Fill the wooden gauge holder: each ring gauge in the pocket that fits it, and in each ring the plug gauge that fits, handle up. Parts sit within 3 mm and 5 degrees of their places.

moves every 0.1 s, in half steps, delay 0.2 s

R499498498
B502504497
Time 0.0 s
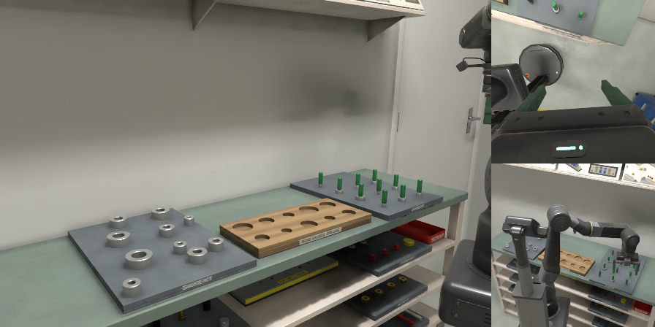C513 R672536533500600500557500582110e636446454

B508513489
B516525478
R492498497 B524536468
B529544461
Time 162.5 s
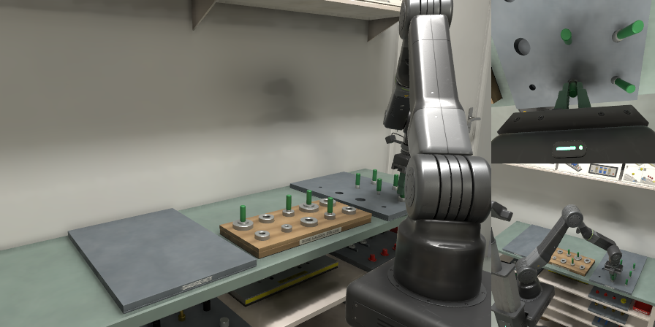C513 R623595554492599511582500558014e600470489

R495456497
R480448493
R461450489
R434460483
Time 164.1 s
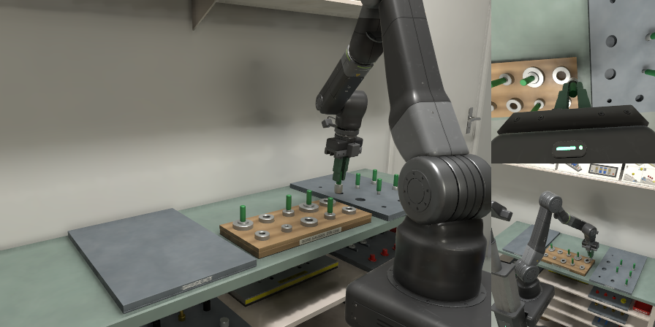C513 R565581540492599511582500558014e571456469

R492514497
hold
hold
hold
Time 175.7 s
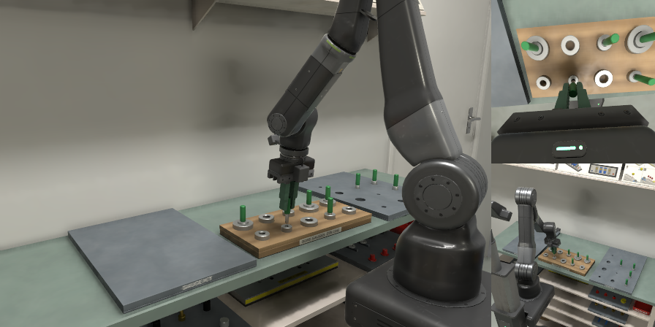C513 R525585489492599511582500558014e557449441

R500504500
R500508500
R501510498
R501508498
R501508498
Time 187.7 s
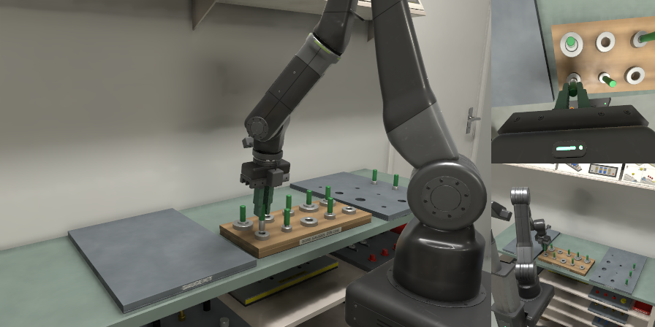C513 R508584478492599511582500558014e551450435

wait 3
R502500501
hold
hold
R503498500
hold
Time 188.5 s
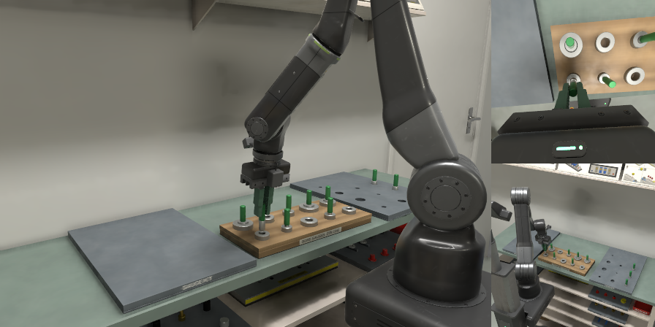C513 R508585478492599511582500558014e550450436

R503502500
R501506498
R501508498
R501508498
R502510501
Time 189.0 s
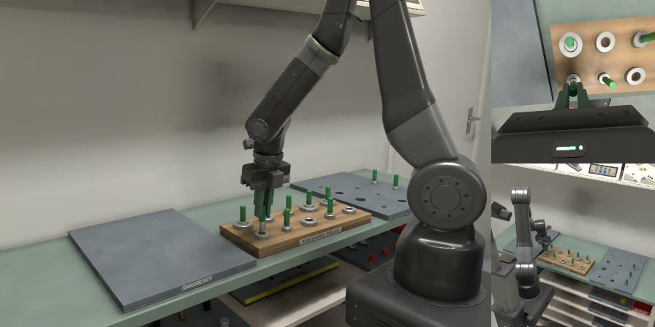C513 R509586478492599511582500558014e549451436

R502510501
R502508501
R501508498502500501500
R501510498
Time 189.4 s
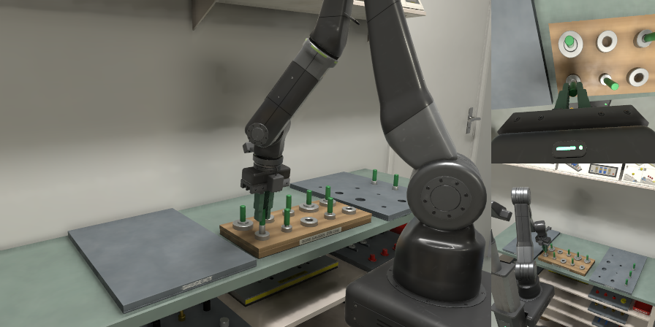C513 R508588478492599511582500558014e547451437

R501510498
R503508500
R502508501
R502510501
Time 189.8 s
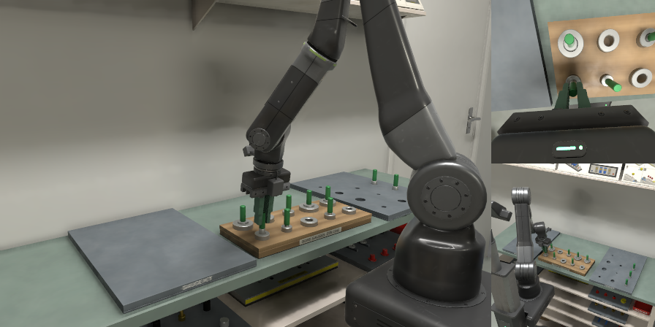C513 R509590478492599512582500558014e546452438

R500510500
R501506498
R501502498
hold
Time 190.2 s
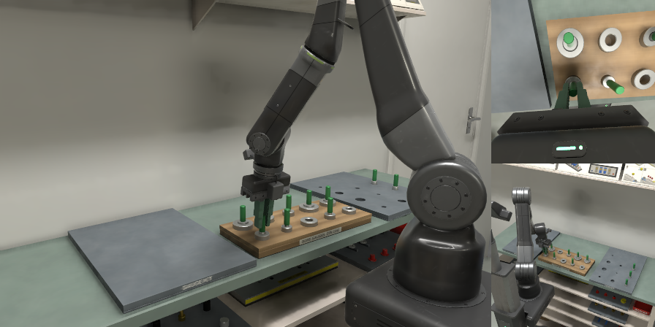C513 R508592478492599512582500558014e544453439

hold
R500498500500500500500
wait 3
R503500500500500500512
hold
hold
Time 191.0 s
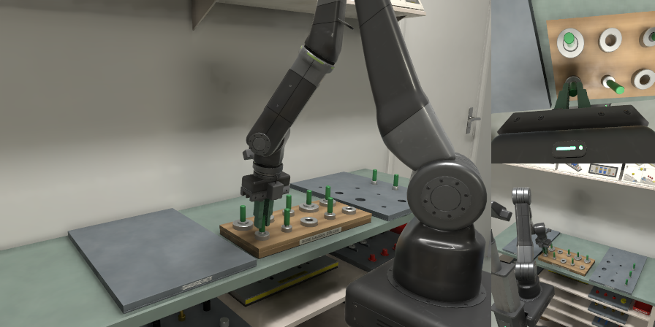C513 R508592478492599512582500558014e544453439

hold
hold
R500492500
R501482498
R503464500
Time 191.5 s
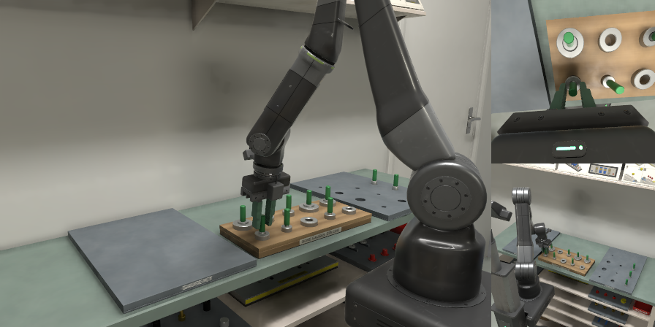C513 R509592478492599512582500558026e544453438

R503448500499500502503
R514446508
R531454519500500500500
R555472537
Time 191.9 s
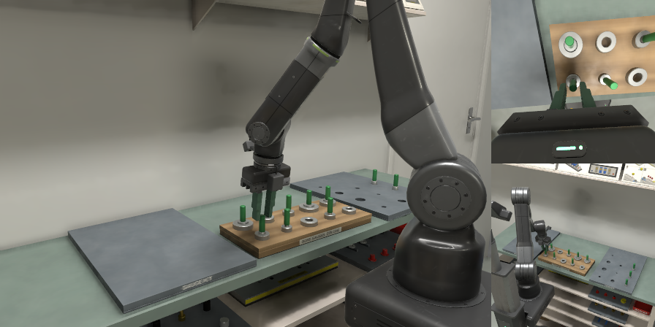C513 R509584478491599511582500558026e553449435

R575486550
R589496558
R594498562
R595500563
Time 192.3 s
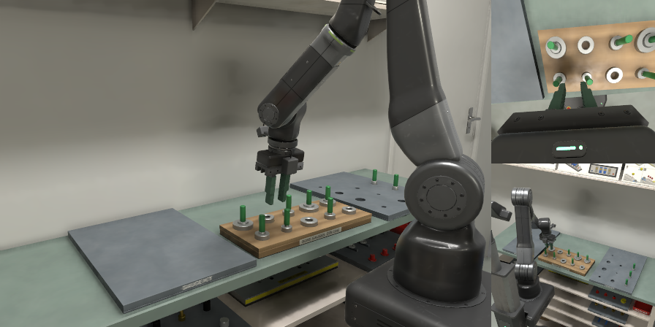C513 R524578488491599511582501558029e562447436

R594500562
R594500562
R595500563
R595502563
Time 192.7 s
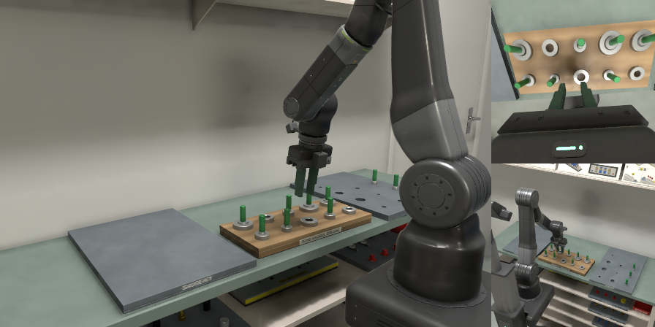C513 R541578500491599511582501558029e568447442

R594502562
R594500562
R595500563
R595500563
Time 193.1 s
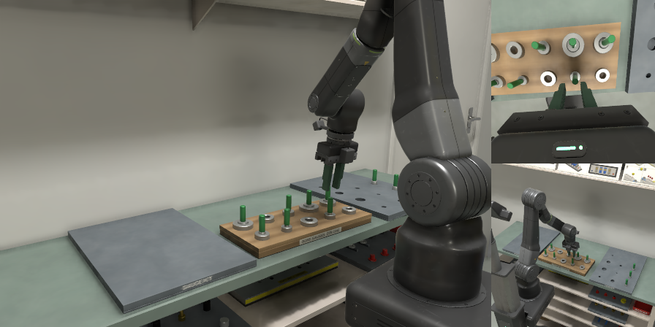C513 R561578513491599511582501558029e574448450

R594500562
R593500563
R593500563
R594500562
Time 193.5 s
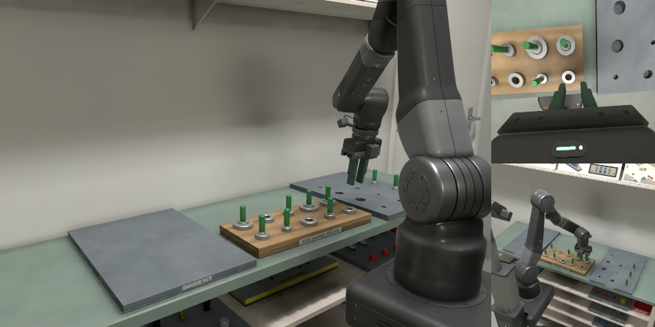C513 R581578526491599511582501558029e581451460

R594500562
R592500560
R592500560
R592498560
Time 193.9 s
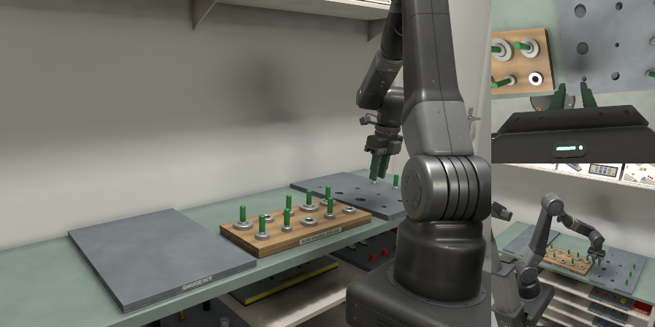C513 R601578540491599511581501558029e589456471

R590498559
R590498559
R590500559
R585502553
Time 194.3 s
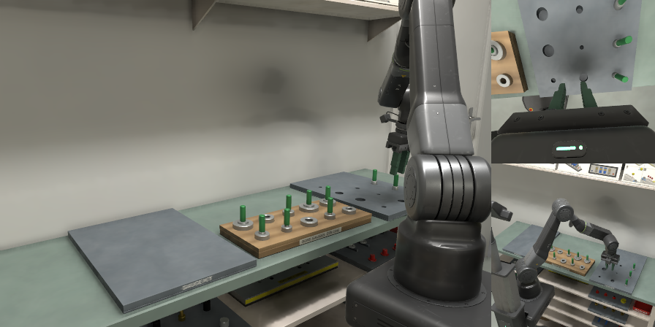C513 R621578553491599511582501558029e599463481

R574506545
R556514535
R540522526
R524524515
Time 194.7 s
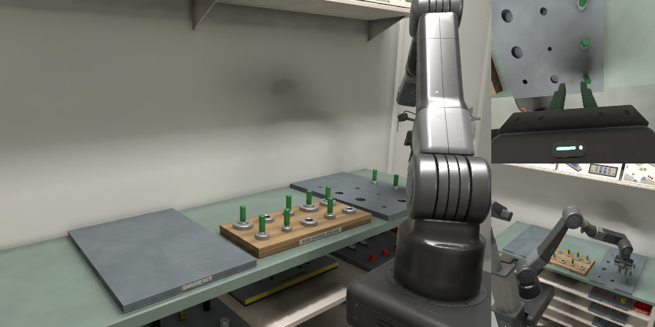C513 R638580565491599511582501558029e607472490

R508518506
R500510500
hold
hold
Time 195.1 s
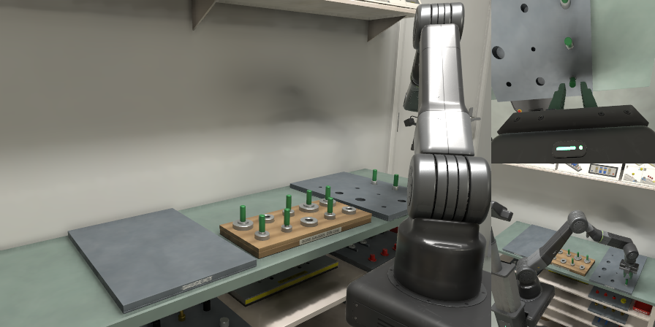C513 R643584568491599511582500558029e609476493

hold
hold
hold
R498498496
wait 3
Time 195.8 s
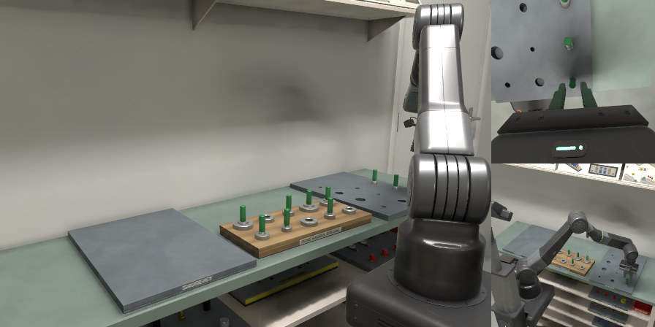C513 R642585568492599511582500558029e609476493

R497508498
R497520498
R500536497
R500546497
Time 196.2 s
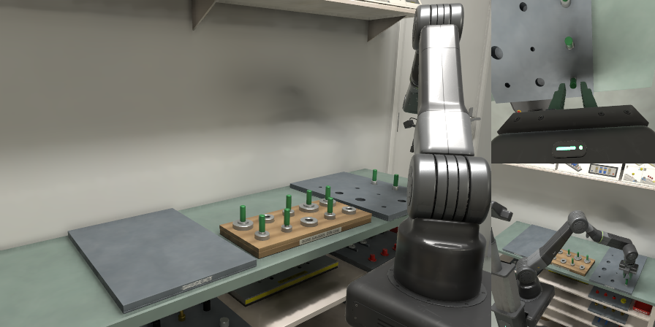C513 R642587567492599511582500558029e609476493

R500538497
R498524499
R500510497
hold
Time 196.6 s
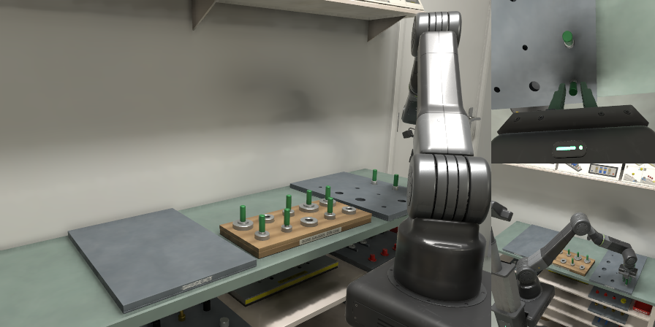C513 R642595567491599511582500558029e610480497

hold
R500498497500500500471
hold
hold
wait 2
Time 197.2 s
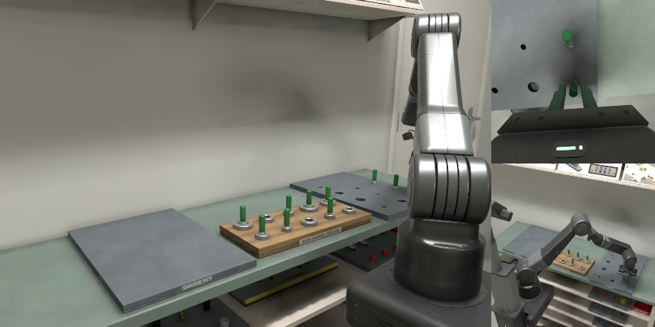C513 R642595567491599511582500558015e610480497

hold
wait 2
R498488499
R498478499
R500466497
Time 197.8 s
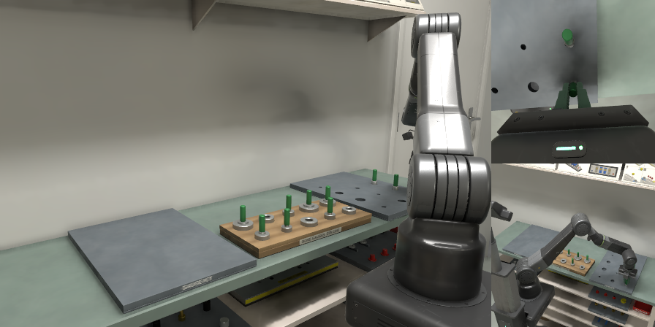C513 R642595567491599511582501558014e610480496

R498458496
R488450489
R472448480
R447458465
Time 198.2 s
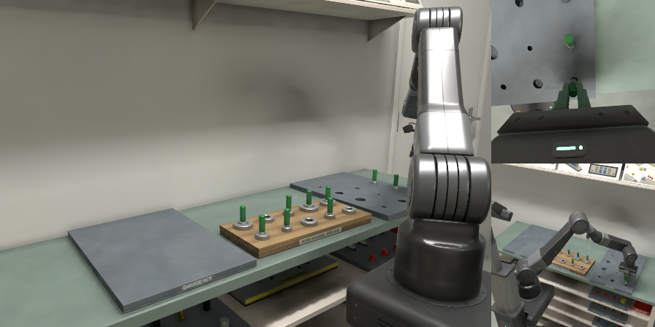C513 R641586567492599511582500558014e609475493

R427472451
R416486443
R412494440
R410498441
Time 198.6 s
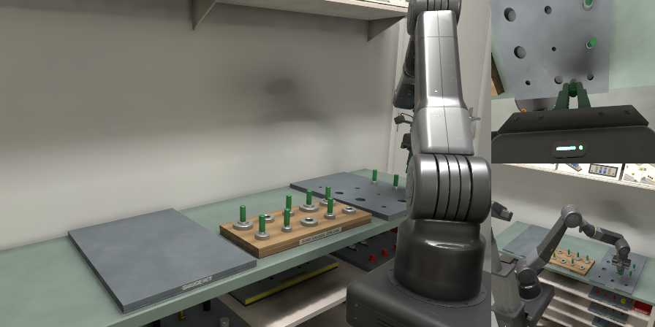C513 R627580558492599512582500558014e600466484

R410498441
R411498439
R412498440
R412500440
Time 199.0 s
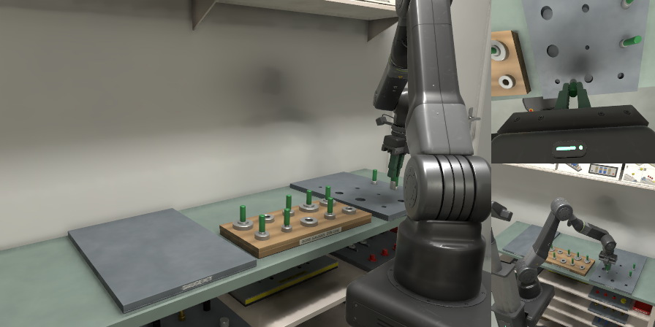C513 R608580545492599512582500558014e591458474

R411500442
R412498440
R416498443
R424500448
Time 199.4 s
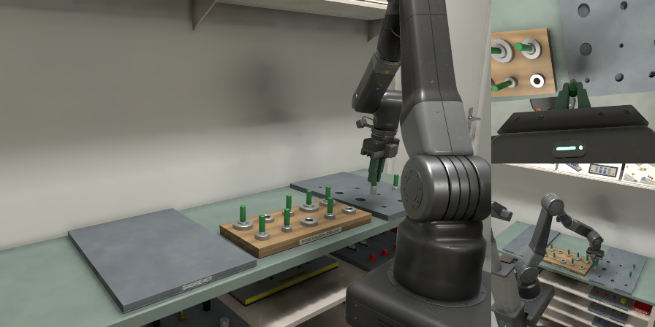C513 R589580533492599511582500558014e582453465

R434502455
R449510464
R464518475
R482518487
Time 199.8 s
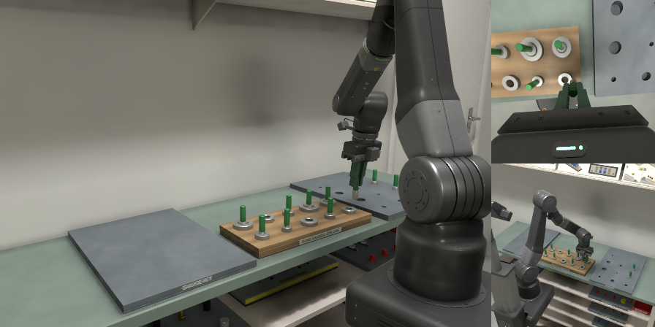C513 R575581524492599512582500558014e577451459

R493514495
hold
hold
R500498497
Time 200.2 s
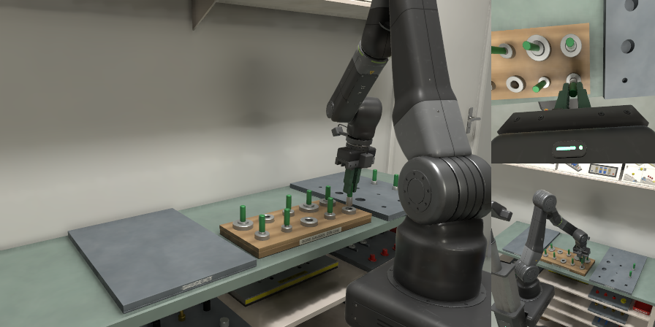C513 R572585522492599511582500558014e575452461

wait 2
R499502502497500498500
R498504503493500495500
R497504505492500494500
R496506502492500494500
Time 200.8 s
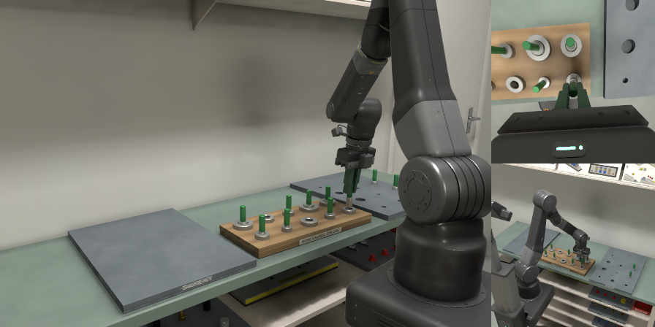C513 R572585522493599510582500558014e574453462

R497508500
R498508499
R500510497
R500514497
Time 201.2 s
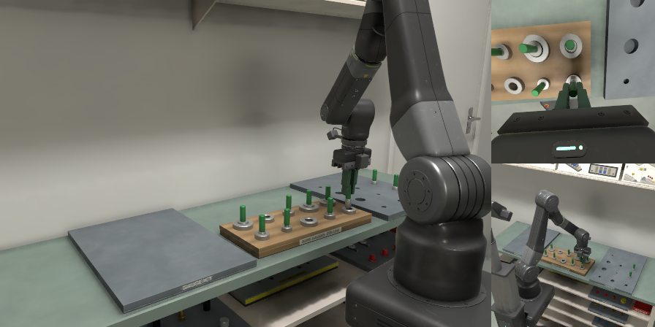C513 R572587523496600505582500558014e573454465

R500498500
hold
R500500497
hold
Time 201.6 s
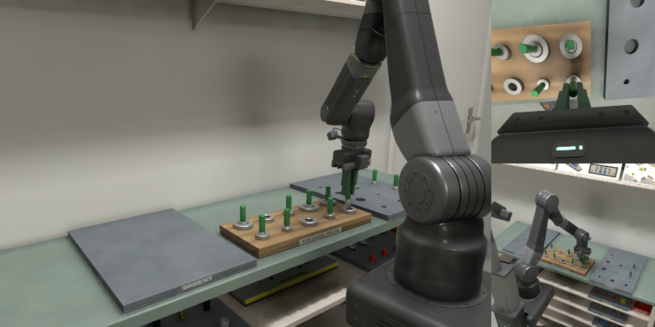C513 R572586524496600505582500558014e573454465

hold
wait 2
R501504496
R501508496502500501500
R501512496
